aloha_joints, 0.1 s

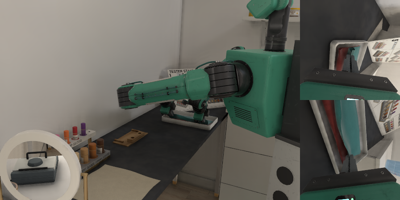R joints 95 5 -125 106 -111 99 -108, 518 -92 46, 38 -60 -70, 37 -60 71, 3. L joints 71 31 -90 88 73 -35 91, 688 10 47, 36 -61 -70, 38 -59 71, 3. Torso joints 602. Base. Camera -641 972 567, 83 -50 -26, -51 -86 3
[1.235, 0.539, -1.565, 1.544, 1.281, -0.609, 1.596, 0.02, 1.655, 0.093, -2.176, 1.842, -1.931, 1.721, -1.885, 0.02, 0.602, 0.000, 0.000, 0.000]

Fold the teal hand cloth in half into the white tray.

[1.233, 0.540, -1.564, 1.547, 1.276, -0.605, 1.597, 0.16, 1.655, 0.093, -2.176, 1.843, -1.930, 1.722, -1.885, 0.18, 0.602, 0.000, 0.000, 0.000]
